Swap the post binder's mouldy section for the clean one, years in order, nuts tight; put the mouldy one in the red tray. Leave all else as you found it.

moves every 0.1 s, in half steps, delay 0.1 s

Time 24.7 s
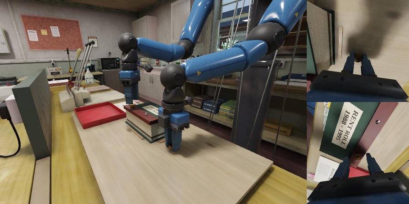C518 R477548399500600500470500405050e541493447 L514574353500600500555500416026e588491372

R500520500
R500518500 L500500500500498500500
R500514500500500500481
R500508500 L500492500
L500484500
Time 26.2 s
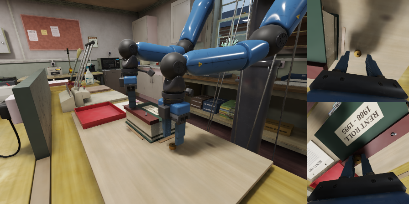C518 R477552400500600500511500401024e541493447 L515566354500600500555500416050e591493373

hold
R500502500500460500500
R500502500500422500500
R500502500500410500500
R499502498500408500500
R499502498500408500500
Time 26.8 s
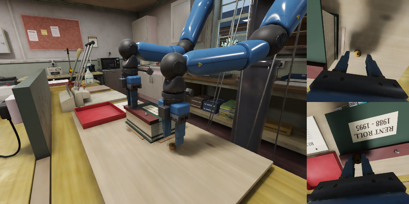C518 R477552399500600500568500427024e541493447 L515566353500600500555500416050e591493373

R500502500500408500500
R500502500500408500500
R500502500500408500500
R500502500500408500500
R500502500500408500500
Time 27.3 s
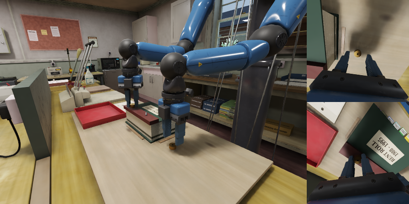C518 R477552399500600500600500505024e541493447 L515566353500600500555500416050e591493373

R500502500500408500500
R500502500500414500510
R500502500500448500504
R500502500500480500500
hold
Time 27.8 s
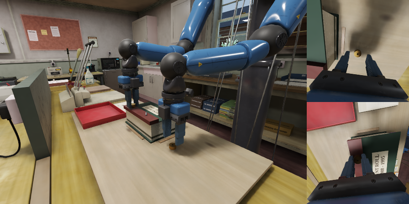C518 R477552399500600500580500560028e541493447 L514567353500600500555500416050e591493373

R501500498
R511498493
R519498486
R518500481
R513500478
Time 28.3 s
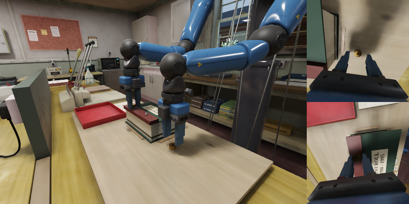C518 R480552397500600500580500560028e542494446 L514567353500600500555500416050e591493373

R495498491
R479498508
R472500526
R465500539
R471500537
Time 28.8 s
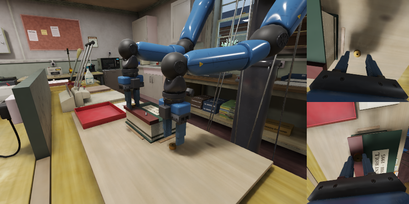C518 R476552400501600500580499560028e540493447 L515566353500600500555500416050e591493373

R481500530
R501502512 L498500501
R520500490
R530498473
R533498462
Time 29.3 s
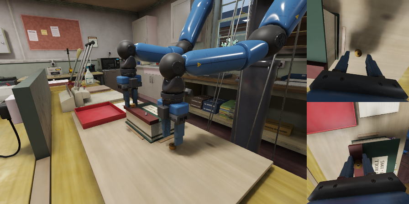C518 R476552401500600500580500560028e542494448 L514567354500600500555500416050e590493373

R527498464
R515498471
R497498488
R480498510
R472500528
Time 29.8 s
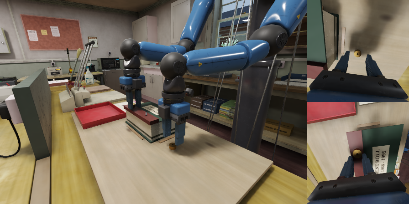C518 R479552396501600500580500560028e541493445 L515566353500600500555500416050e591493373

R465500539
R471500537
R483500528
R501500510
R521500492
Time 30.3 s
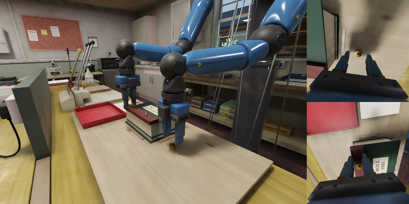C518 R474552403500600499580500560028e540493449 L514567354500600500555500416050e590493373

R530500473
R533498462
R527498464
R515498471
R495498491
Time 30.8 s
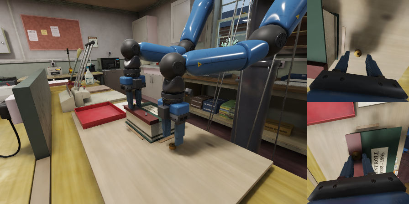C518 R480552395500600500580500560028e542493446 L514566354500600500555500416050e590493373

R480500510
R472500528
R465500539
R471502537
R483502528
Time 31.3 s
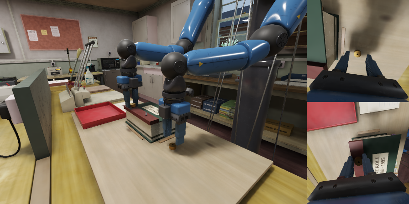C518 R475552402501600500580500560028e540493448 L515566354500600500555500416050e591493373

R501502510
R521500492
R530498473
R533496462
R527496464
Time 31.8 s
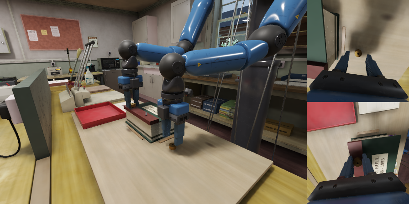C518 R478552399500600500580500560028e542494447 L514567354500600500555500416050e590493373

R515498471
R497498488
R480498510
R471500529
R465500539
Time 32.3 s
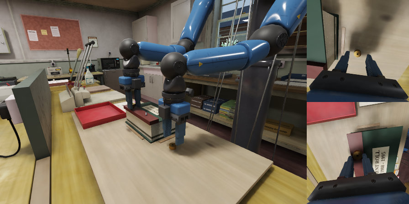C518 R478552398501600500580500560028e541493446 L515566354500600500555500416050e591493373

R471500537
R483502528
R501502510
R521500492
R530498473
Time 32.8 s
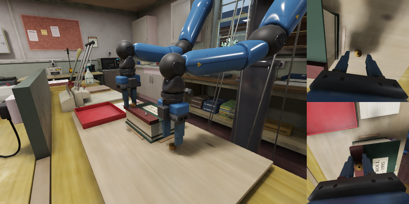C518 R475552403500600500580500560028e541494449 L514567354500600500555500416050e590493373

R533498462
R527498464
R515498471
R497498488
R480498510
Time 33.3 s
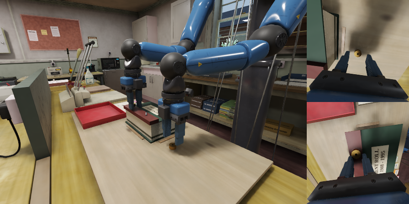C518 R480552395500600500580500560028e542493445 L515566353500600500555500416050e591493373

R471500529
R466500536
R473500524
R488500508
R494500500
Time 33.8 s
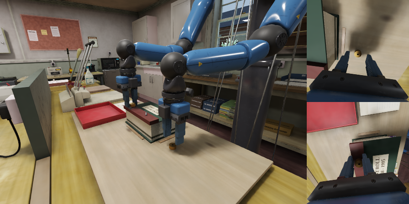C518 R475552402501600500580499560028e539493447 L514566354500600500555500416050e591493373

R495500497501500502500
hold
R496500499
R492500508
R492500517
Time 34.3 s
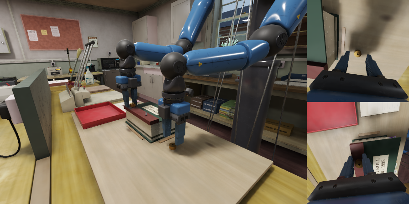C518 R474552402500600500580499560028e539493448 L514566354500600500555500416050e591493373

R505500509
R521500492
R530500473
R531500462
R524500465
